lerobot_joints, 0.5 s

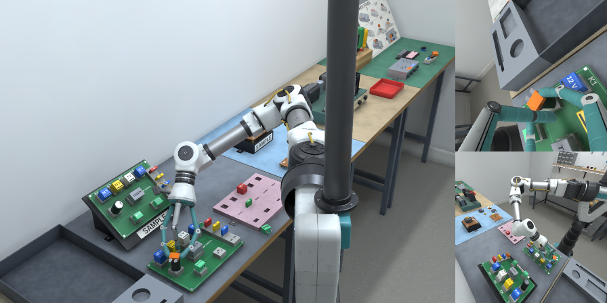R joints 96 87 -121 110 -46 52 -92, 403 -226 88, 5 73 -68, -5 -67 -74, 38, tips 0 34 175, 18 10 201, -19 10 200. Torso joints 327. Base. Camera 99 893 1118, 11 -85 -52, -99 -12 -2
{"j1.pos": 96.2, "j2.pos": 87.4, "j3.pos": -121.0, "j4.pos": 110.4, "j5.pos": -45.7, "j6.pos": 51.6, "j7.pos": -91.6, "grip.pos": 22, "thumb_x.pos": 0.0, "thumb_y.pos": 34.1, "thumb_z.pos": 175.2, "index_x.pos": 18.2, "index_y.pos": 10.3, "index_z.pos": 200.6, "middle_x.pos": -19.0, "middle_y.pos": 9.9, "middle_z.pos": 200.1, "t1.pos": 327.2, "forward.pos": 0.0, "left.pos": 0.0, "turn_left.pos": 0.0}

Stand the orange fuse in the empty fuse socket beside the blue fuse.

{"j1.pos": 101.1, "j2.pos": 81.7, "j3.pos": -117.6, "j4.pos": 111.8, "j5.pos": -58.1, "j6.pos": 59.0, "j7.pos": -79.8, "grip.pos": 13, "thumb_x.pos": 0.0, "thumb_y.pos": 34.2, "thumb_z.pos": 175.1, "index_x.pos": 6.2, "index_y.pos": 9.2, "index_z.pos": 197.3, "middle_x.pos": -7.3, "middle_y.pos": 7.8, "middle_z.pos": 197.7, "t1.pos": 327.3, "forward.pos": 0.1, "left.pos": -0.1, "turn_left.pos": 0.0}
